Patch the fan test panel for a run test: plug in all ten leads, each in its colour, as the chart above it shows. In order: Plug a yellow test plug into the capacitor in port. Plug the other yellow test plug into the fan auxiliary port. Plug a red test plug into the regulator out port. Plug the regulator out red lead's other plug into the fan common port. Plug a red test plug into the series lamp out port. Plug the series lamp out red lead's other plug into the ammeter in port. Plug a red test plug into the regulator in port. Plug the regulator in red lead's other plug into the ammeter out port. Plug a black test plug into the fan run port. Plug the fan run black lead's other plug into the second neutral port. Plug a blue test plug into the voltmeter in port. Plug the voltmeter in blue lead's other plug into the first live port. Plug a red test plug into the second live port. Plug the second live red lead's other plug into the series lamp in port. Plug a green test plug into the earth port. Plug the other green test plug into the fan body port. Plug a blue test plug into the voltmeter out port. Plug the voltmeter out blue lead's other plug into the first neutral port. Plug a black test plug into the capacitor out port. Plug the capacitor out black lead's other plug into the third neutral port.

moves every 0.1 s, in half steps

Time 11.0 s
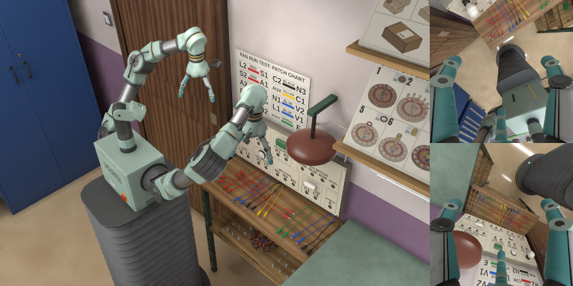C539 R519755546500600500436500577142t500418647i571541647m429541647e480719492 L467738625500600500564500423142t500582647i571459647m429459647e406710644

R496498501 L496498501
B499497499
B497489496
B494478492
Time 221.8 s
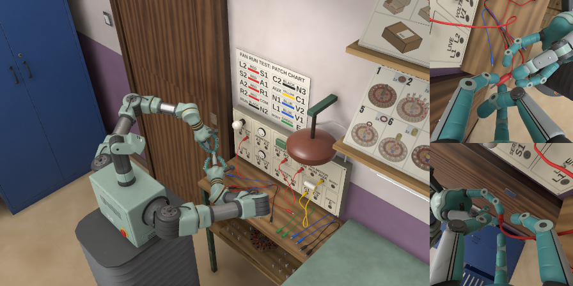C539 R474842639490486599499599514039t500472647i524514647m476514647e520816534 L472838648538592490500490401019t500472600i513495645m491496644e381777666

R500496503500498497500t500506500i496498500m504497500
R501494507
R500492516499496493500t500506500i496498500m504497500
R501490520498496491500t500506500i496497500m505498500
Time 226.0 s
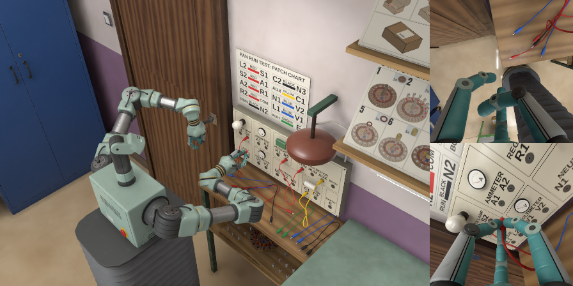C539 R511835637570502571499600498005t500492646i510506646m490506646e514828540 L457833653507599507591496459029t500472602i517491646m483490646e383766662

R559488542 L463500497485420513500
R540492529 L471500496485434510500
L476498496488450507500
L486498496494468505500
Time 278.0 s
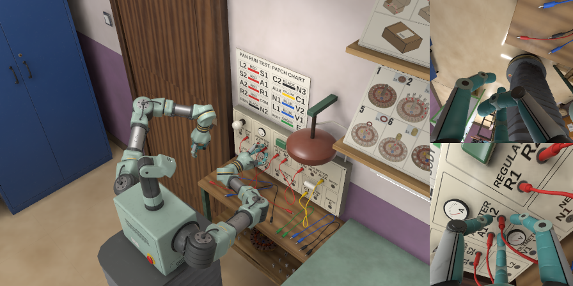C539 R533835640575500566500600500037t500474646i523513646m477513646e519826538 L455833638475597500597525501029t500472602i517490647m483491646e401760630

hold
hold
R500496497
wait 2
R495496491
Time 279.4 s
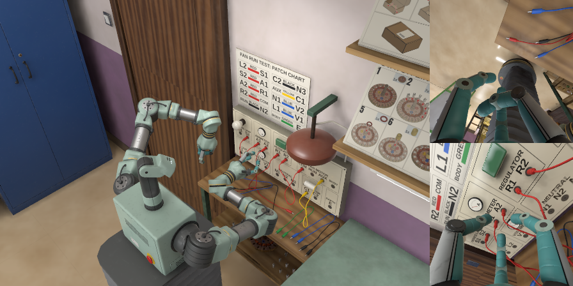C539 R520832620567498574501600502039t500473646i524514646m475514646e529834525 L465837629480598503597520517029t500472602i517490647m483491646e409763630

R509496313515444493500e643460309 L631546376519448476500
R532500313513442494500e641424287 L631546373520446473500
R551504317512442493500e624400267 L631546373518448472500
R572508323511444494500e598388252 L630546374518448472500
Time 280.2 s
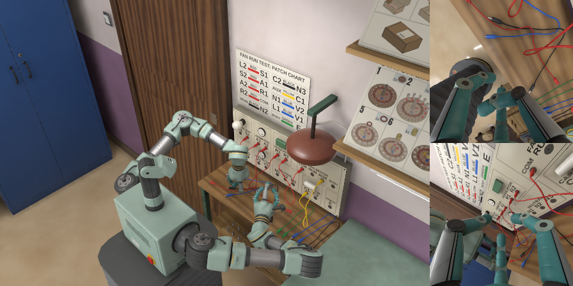C539 R536832570519484597502599516040t500473646i524514646m475514646e558812459 L506851594499599516575490565029t500472602i517490647m483491646e447774617

R590516345497460497500e463436308 L620544385508450475500
R589518348495464497500e454446338 L618548389508450478500
R588518352494466499500e449464363 L616556396506448479500
R576518369494472499500e452484392 L603572414506448479500
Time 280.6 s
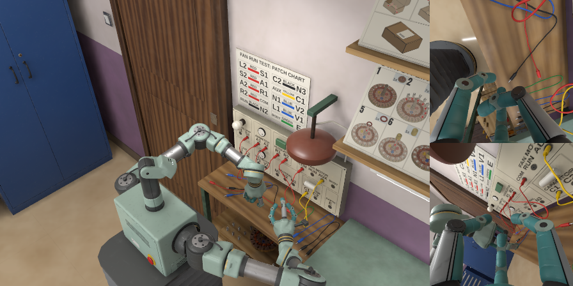C539 R549834547500483599501599517040t500473646i524514646m475514646e552803432 L524859577505598521554480581029t500472602i517490647m483491646e465782602

R558514395493478501500e459496420 L585592440506450482500
R536510431e473504452 L560596469504456483500
R518504462e485506476 L536588491503466487500
Re493506488 L517562502501478492500
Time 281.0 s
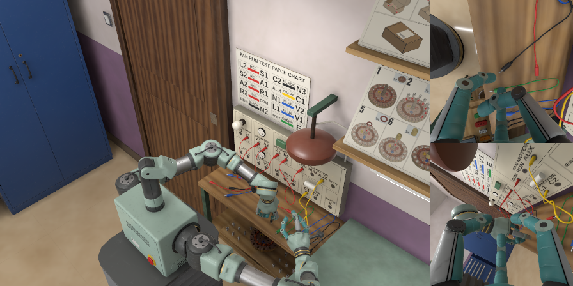C539 R557837534491486599499599514040t500473646i524514646m475514646e547802421 L536872570507597525532474591029t500472602i517490646m483491646e474794590

L507534505
hold
hold
hold
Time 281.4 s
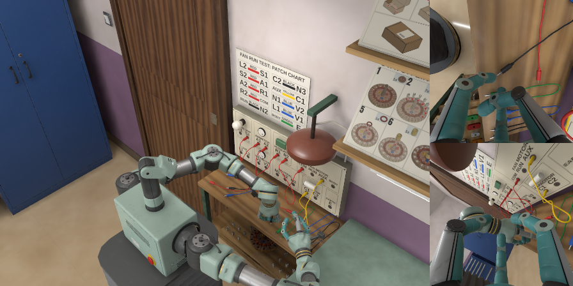C539 R557837533491486599499599514040t500473646i524514646m475514646e546803420 L537877570507596526526473593029t500472602i517490647m483491646e474798589

hold
hold
L496498501
R496496501
R495496504 L494498502
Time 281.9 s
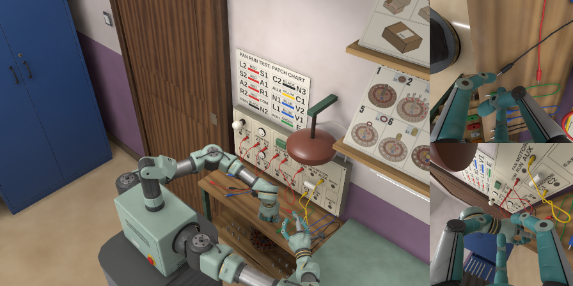C539 R557837533491486599499599514040t500473646i524514646m475514646e546803420 L537877570507596526527473593029t500472602i517490646m483491646e474798589

hold
hold
hold
hold
L497504505499498498500
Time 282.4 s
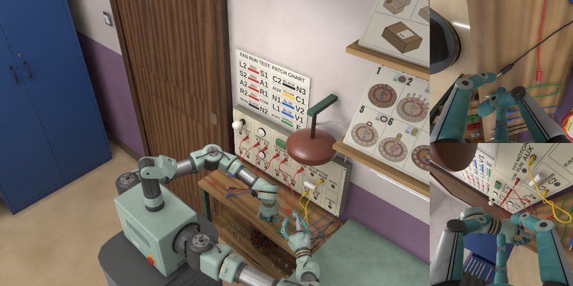C539 R557837534491486599499599514040t500473646i524514646m475514646e546803421 L537877571507596526527473593029t500472602i517490647m483491646e474798589

L500512513499496498500
L505526522499492498500
L509536529500490500500
L507540528500490500500
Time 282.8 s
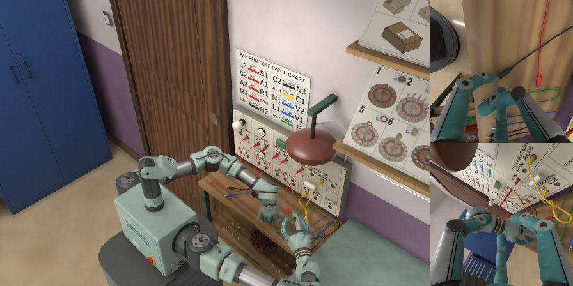C539 R557837534491486599499599514040t500473646i524514646m475514646e546803421 L538881574507597525523474594029t500472602i517490646m483491646e474801590

L506540523500492500500
L503532516
L500522510
hold
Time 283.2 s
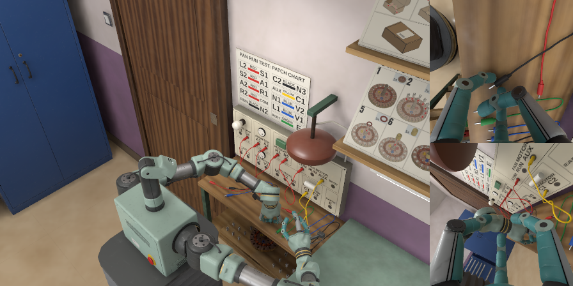C539 R557837534491486599499599514040t500473646i524514646m475514646e546803421 L539886576506597525520474594029t500472602i517491646m483491646e474805589

L497504503
Lm501500501
Li500499501m501499501
Lm501499501
Li499498502m501498501
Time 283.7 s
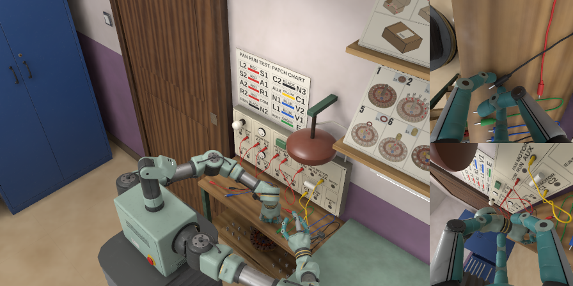C539 R557837534491486599499599514040t500473646i524514646m475514646e546803421 L539886576506597525520474594028t500472602i517491647m484491647e474806588

Li491503500m509504500
Li483509490m515508492
Li485508491m512507493
Li489504493m508502496
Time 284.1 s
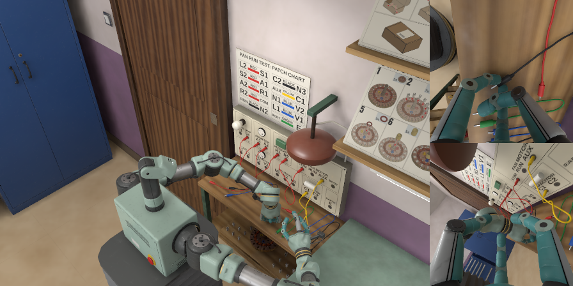C539 R557837534491486599499599514040t500473646i524514646m475514646e546803421 L539887576506597525520474594018t500472602i510497644m488497645e474806588

Li491499496m508498498
hold
Li492500497
hold
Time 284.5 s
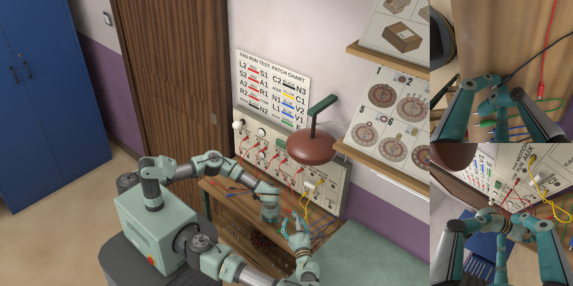C539 R557837534491486599499599514040t500473646i524514646m475514646e546803421 L539887576506597525520474594019t500472602i510496644m488496646e474806589

hold
hold
L497490500
L496480501
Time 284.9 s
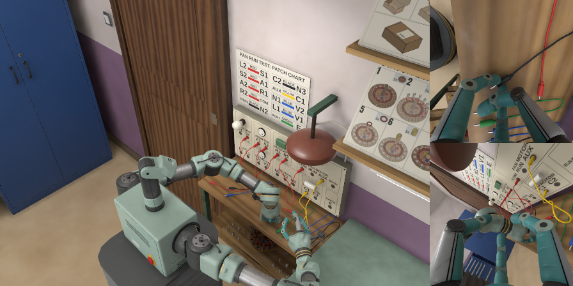C539 R557837534491486599499599514040t500473646i524514646m475514646e546803421 L539886576506597525520474594019t500472602i510496644m488495646e474806589

L493460504500508500500
L488444507501516502500
L479436515504536505500
L469438523505556509500
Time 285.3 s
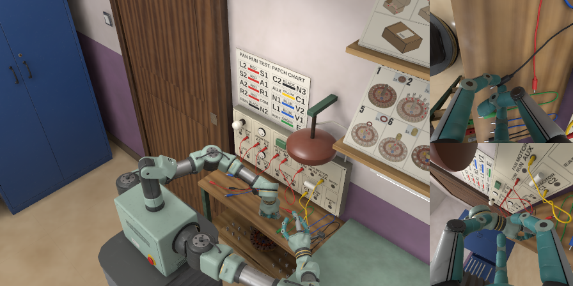C539 R557837534491486599499599514040t500473646i524514646m475514646e546803421 L538879578507596526530473592019t500472602i511496644m488495646e473801591

L460446533506576511500
L455454537507588512500
L452458540507594512500
L451462541509596514500
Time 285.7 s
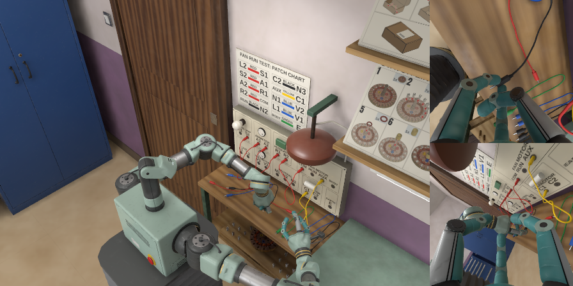C539 R557837534491486599499599514040t500473646i524514646m475514646e546803421 L532872583513596525567473569019t500472602i511496644m488495646e467792600

L451462541509596514500
R496496501 L449462542509598514500
R489496506503500500500 L451462541509598514500
R481496518504500499500 L451462541509598514500
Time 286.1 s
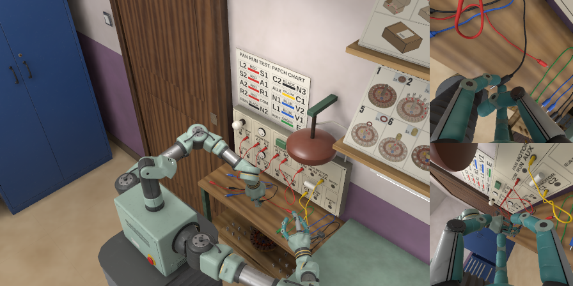C539 R557836534491486599499599514040t500473646i524514646m475514646e546803421 L525867589518596521594477527019t500472602i511496644m488495646e459785609

R460498543508500501500 L454458541510598509500
R441496570511500501500 L455454540511598507500
R419496596511500501500 L461450538513598503500
R404496616511500501500e543542608 L464444535513598500500
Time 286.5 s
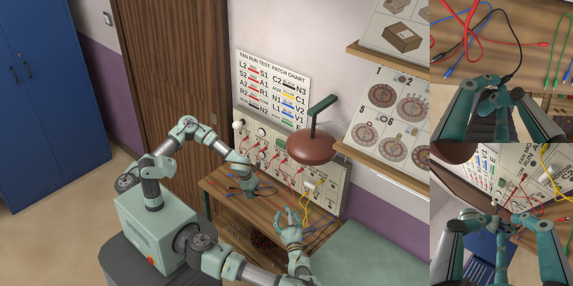C539 R549836544491481598498598519040t500473646i524514646m475514646e550806427 L519861595524596516595480477019t500472602i511496644m488495646e449778617

R396496625510500500500e540550620 L467442535513598497500
R391496629e536550631 L468440534515598496500
R389496629503500500500e529550635 L468438534515598493500
R389496629497500500500e522544643 L470438533515598493500
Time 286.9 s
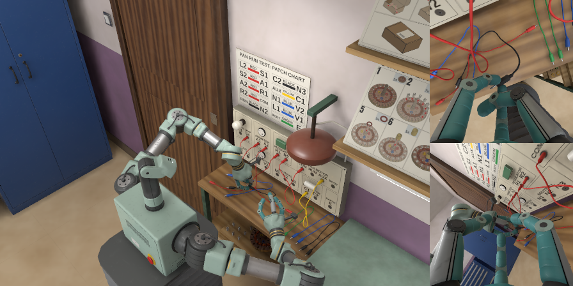C539 R533836563490477597498597523040t500473646i524514646m475514646e555813445 L515852600533594508571481433019t500472602i511496644m488495646e438772623

R389496629493500501500e516538648 L470438533515598493500
R391498629489500499500e509530651 L470438533513598494500
R400502624486500499500e500522651 L472440531513596494500
R415508617486500499500e494514643 L473444530513590494500
